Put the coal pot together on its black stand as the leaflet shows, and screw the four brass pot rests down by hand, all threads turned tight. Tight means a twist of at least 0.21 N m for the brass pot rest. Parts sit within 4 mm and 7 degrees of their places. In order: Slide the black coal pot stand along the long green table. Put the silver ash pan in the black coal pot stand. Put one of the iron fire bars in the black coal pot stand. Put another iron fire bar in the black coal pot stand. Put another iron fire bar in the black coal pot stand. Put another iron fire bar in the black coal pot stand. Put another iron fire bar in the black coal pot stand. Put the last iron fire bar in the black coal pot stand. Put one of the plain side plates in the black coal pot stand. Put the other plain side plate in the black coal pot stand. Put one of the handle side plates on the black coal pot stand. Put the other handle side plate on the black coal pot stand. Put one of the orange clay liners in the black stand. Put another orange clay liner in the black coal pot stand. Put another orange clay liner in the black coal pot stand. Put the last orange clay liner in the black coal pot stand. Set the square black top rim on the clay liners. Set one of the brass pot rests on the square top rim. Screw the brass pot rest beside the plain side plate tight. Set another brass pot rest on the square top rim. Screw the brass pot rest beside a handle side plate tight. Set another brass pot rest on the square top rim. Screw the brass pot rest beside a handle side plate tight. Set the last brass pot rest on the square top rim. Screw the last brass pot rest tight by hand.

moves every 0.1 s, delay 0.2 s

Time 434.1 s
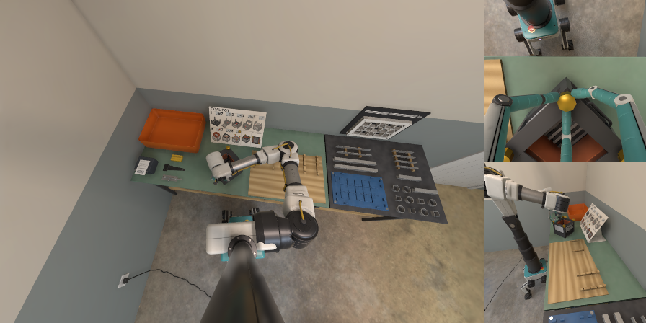C567 R466757329500600500421500562024t500483698i519507699m485511699e556685339

Rt500499499i501502499m499501499
Rt500499500i501502500m498501500
R499495499t500499500m499501500
R500488499
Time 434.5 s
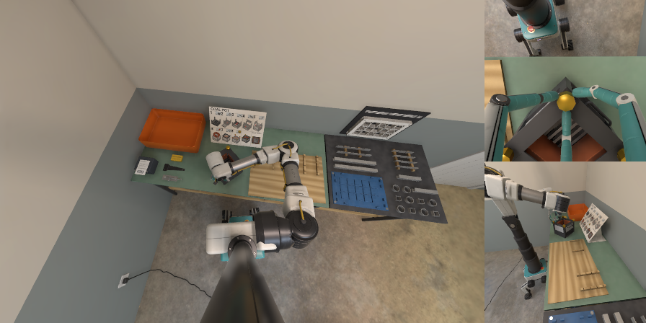C567 R466757329500600500422500562030t500480698i521508699m483513699e556685339

R503478502t500492501i505504500m493503500
R508469505t500485501i510508500m487505500
R519463514t500481501i513510500m484507500
R533461523t500483500i513510500m485508500
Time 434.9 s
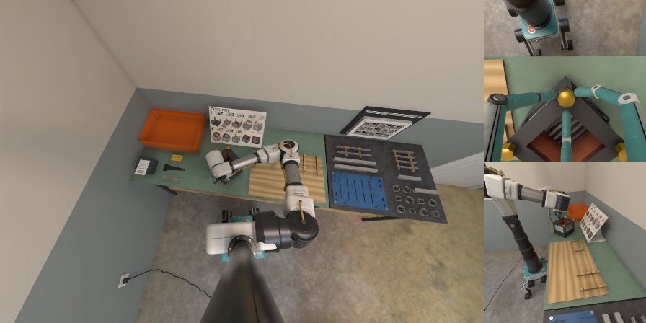C567 R467752330500600500422500562046t500471699i527513699m475516699e558682340

R546462530t500490500
R555465533
R559468534
R562471533
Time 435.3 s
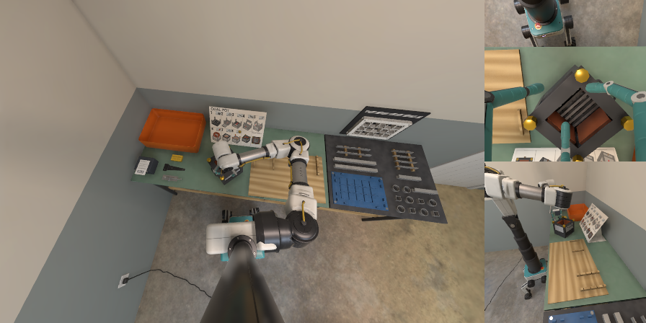C567 R480740338500600500422500562078t500454699i539523699m461523699e572674340

R564474532
R566477530e559479476
R568481528e557482472
R569484526e556485468
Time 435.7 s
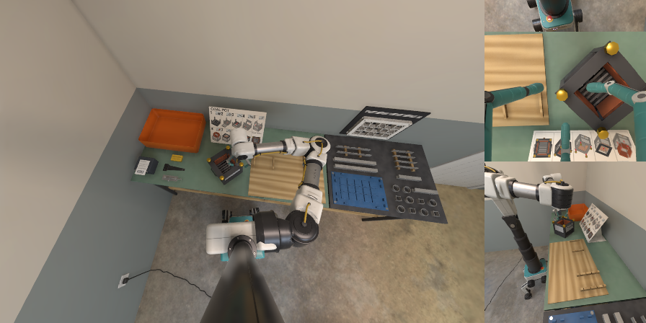C567 R501731349499600500422500562079t500454699i540523699m461523699e591668334

R567491523e552489466
R562497519
R548504514
R532509508
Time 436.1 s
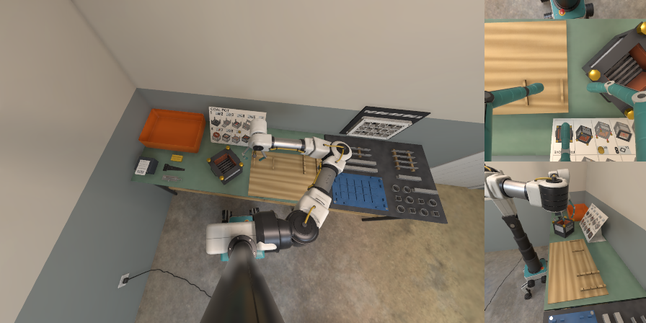C567 R523728357499600500421500562079t500454699i540523699m461523699e607664324

R516509503
R506506500
hold
hold
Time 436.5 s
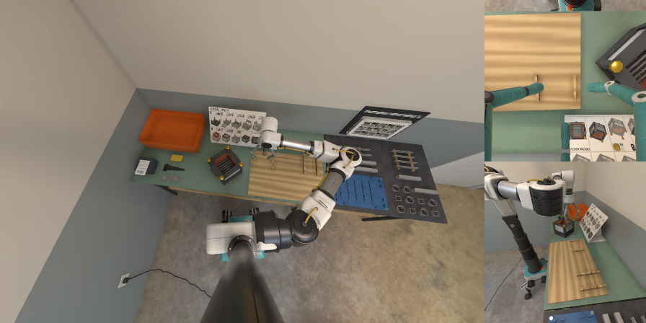C567 R531731360500600500422500562079t500454699i540523699m461523699e612664319

R499499499
hold
hold
hold
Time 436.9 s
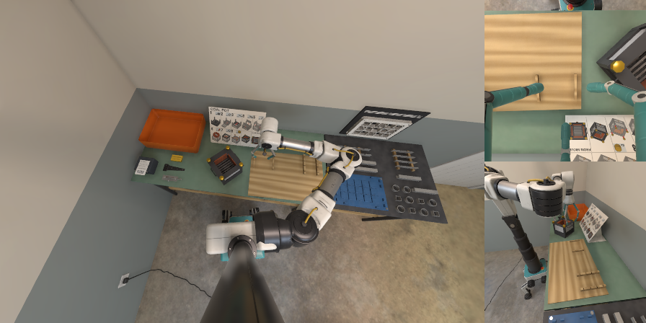C567 R531731360500600500422500562079t500454699i540523699m461523699e612665319

hold
hold
hold
hold
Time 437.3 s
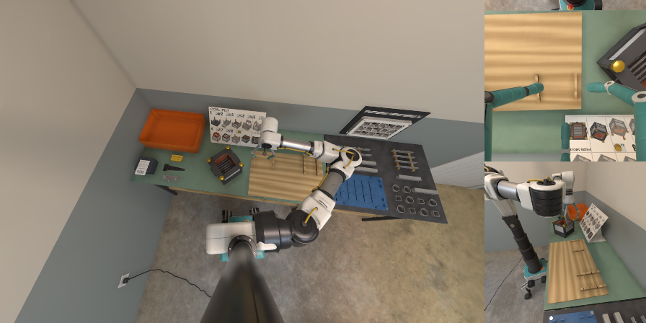C567 R531731360500600500422500562079t500454699i540523699m461523699e612665319

done
